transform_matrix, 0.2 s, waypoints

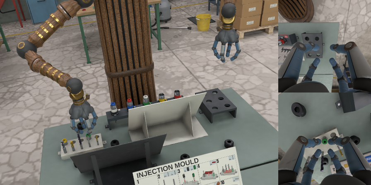R 524 -377 922, 0 1 -100, 94 34 1, 40, tips 0 -30 179, 30 0 179, 0 30 179, -30 0 179. L 397 519 1129, 1 0 -100, -71 71 0, 58, tips 0 39 179, 39 0 179, 0 -38 179, -39 0 178. Base. Camera 1788 -272 1884, -84 14 -53, 23 97 -10
right matrix: -0.342 0.940 0.003 0.524 0.940 0.342 0.013 -0.377 0.012 0.007 -1.000 0.922; gripper: 0.040; thumb: 0.000 -0.030 0.179; index: 0.030 0.000 0.179; middle: 0.000 0.030 0.179; ring: -0.030 0.000 0.179
left matrix: -0.707 -0.707 0.005 0.397 -0.707 0.707 0.004 0.519 -0.006 -0.001 -1.000 1.129; gripper: 0.058; thumb: 0.000 0.039 0.179; index: 0.039 0.000 0.179; middle: 0.000 -0.038 0.179; ring: -0.039 0.000 0.178
base: 0.000 0.000 0.000

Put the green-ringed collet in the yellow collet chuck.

right matrix: -0.342 0.940 0.008 0.523 0.940 0.342 0.009 -0.376 0.006 0.011 -1.000 0.913; gripper: 0.039; index: 0.029 0.000 0.178
left matrix: -0.707 -0.707 0.005 0.397 -0.707 0.707 0.003 0.519 -0.006 -0.001 -1.000 1.129; gripper: 0.057; thumb: 0.000 0.039 0.178; index: 0.038 0.000 0.178; middle: 0.000 -0.038 0.178; ring: -0.038 0.000 0.178
